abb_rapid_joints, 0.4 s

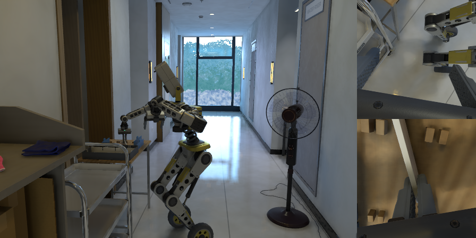R joints 103 97 -124 91 88 -69 -85, 296 -565 714, 0 0 -100, 98 -19 0, 6. L joints 75 73 -49 126 124 -89 -40, 309 190 974, -7 -54 -84, -99 14 -1, 99. Torso joints 290. Base. Camera 970 1934 1312, -43 -89 -15, -90 43 0
T_ROB_R: MoveAbsJ [103.1,97.5,-124.2,91.2,87.7,-68.7,-84.6], vmax, fine, tool0;
T_ROB_R: g_MoveTo 5.6;
T_ROB_L: MoveAbsJ [75.0,72.7,-49.5,125.6,124.1,-88.7,-39.9], vmax, fine, tool0;
T_ROB_L: g_MoveTo 99.0;
Set_torso [289.8];
Set_base [0.0,0.0,0.0];

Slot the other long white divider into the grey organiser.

T_ROB_R: MoveAbsJ [105.0,100.5,-116.1,94.1,86.4,-78.8,-84.6], vmax, fine, tool0;
T_ROB_R: g_MoveTo 0.0;
